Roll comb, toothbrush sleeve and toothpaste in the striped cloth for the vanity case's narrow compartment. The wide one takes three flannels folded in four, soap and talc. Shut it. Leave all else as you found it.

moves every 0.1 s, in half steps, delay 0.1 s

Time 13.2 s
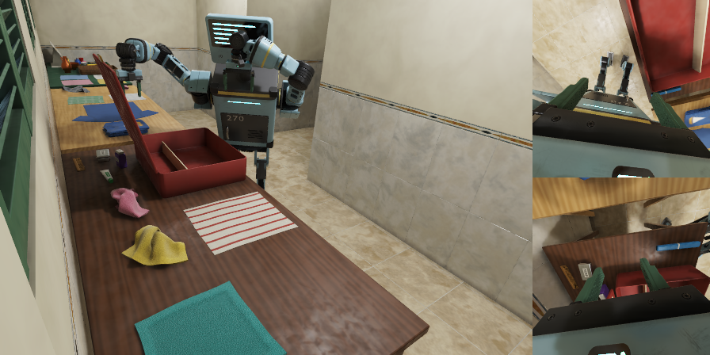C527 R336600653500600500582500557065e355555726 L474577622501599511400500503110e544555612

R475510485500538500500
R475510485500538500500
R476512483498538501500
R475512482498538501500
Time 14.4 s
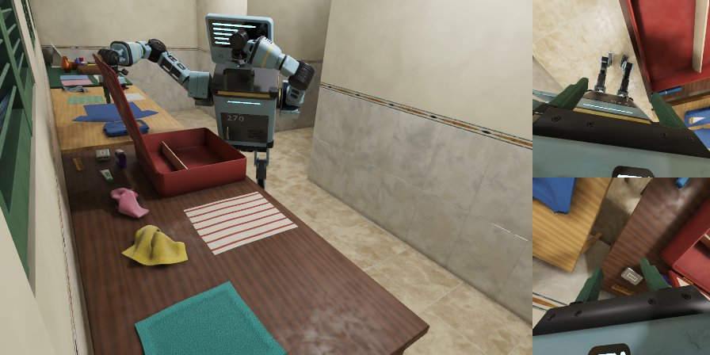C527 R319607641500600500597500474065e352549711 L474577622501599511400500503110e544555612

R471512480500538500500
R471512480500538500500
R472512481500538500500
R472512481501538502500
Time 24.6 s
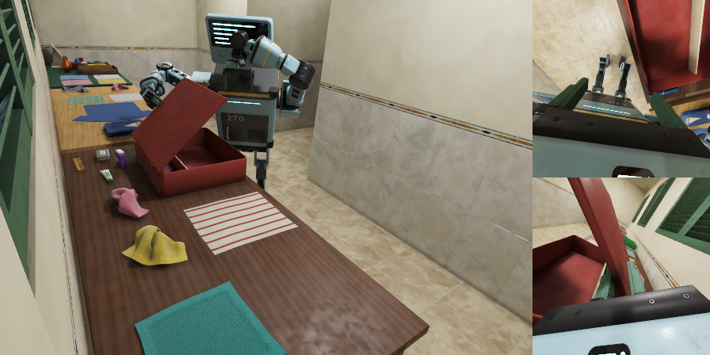C527 R382599621554500416437433460022e355581742 L473576620498599510400498500110e545554612

L483486444490482523500e523500502
L482486440489480524500
L481484438488480523500
L481482441488480523460
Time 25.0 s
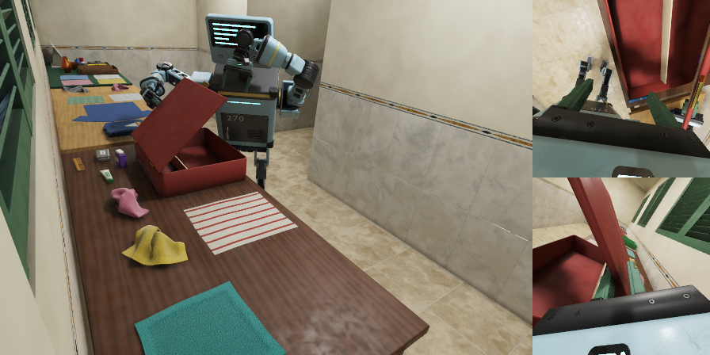C527 R382599621554500416437433460022e355581742 L470573608480598502403481487088e549553613

L482484440489480524470
L482484440489480524500
L483484441489478524500
L483482441489478524500
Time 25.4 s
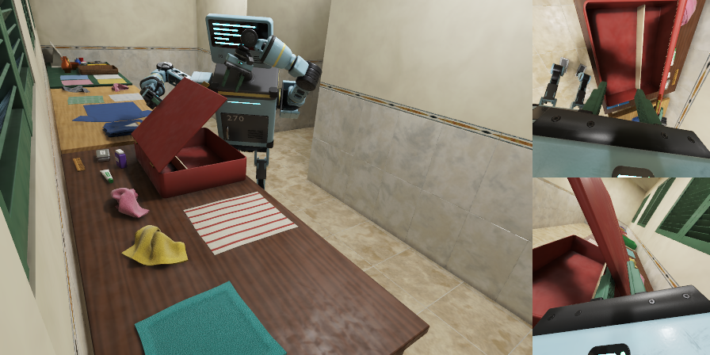C527 R382599621554500416437433460022e355581742 L465569595463593490411462475050e552555612

L484482439489480524500
L484482439489480524500
L483484441488480523500
L486484444489482522500
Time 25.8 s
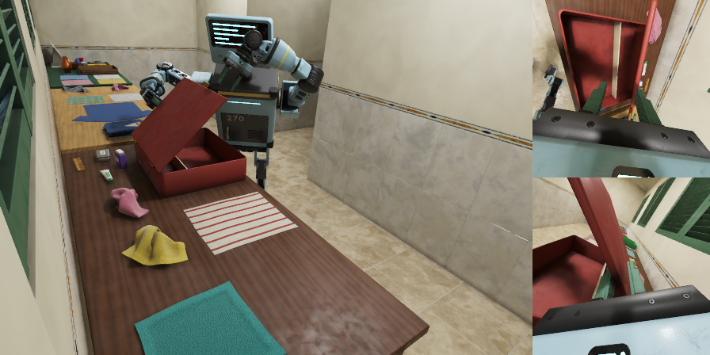C527 R382599621554500416437433460022e355581742 L462566581450583476424444466050e555557611

L488484450491484520500
L490486459493486516500
L492490471494490512500
L495496484
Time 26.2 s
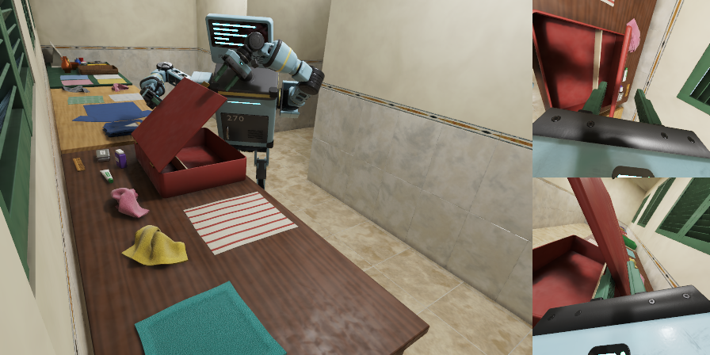C527 R382599621554500416437433460022e355581742 L459562571443574465437433462050e555559611

L499500493498498501500
hold
hold
L500512500500500503500
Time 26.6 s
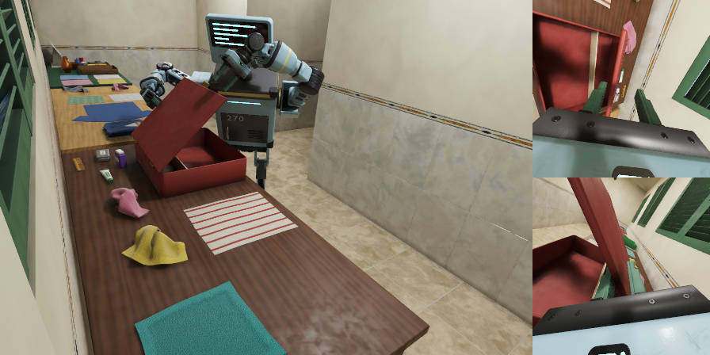C527 R382599621554500416437433460022e355581742 L459562570442573463439431461050e555560610

L498524501498500504500
L497536500498500504500
L493540498497500503500
L485542491
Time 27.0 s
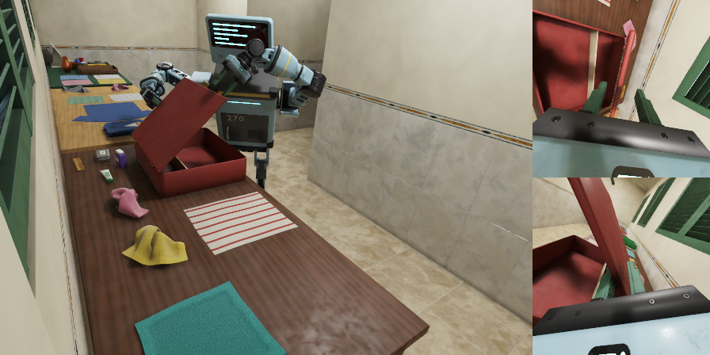C527 R382599621554500416437433460022e355581742 L458568570440571462440429462050e558562609

L476534486
L473528483
L475520482
L479514486
